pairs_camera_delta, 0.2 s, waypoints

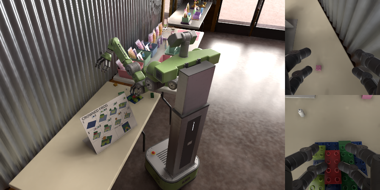R -75 -6 2018, -43 90 6, -76 -40 51, 44, tips 18 -30 147, 18 30 147, -18 17 145, -18 -18 145. L -363 -229 1821, -48 87 11, -68 -45 58, 75, tips 18 46 146, 18 -45 147, -18 -46 146, -18 45 146. Base. Camera 1279, 1 -80 -60

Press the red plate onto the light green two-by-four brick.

R: position x=+1 y=+3 z=+3 rotation rx=+0.0 ry=+0.2 rz=+0.1 grip=+1 thumb thumb_x=+0 thumb_y=+1 thumb_z=+0 index index_x=+0 index_y=+0 index_z=+0 middle middle_x=+0 middle_y=-15 middle_z=-6 ring ring_x=+0 ring_y=+15 ring_z=-6 | L: position x=-1 y=+1 z=+0 grip=+1 thumb thumb_x=+0 thumb_y=+0 thumb_z=+0 index index_x=+0 index_y=+0 index_z=+0 middle middle_x=+0 middle_y=+0 middle_z=+0 ring ring_x=+0 ring_y=+0 ring_z=+0 | base forward=+0 left=+0 turn_left=+0.0
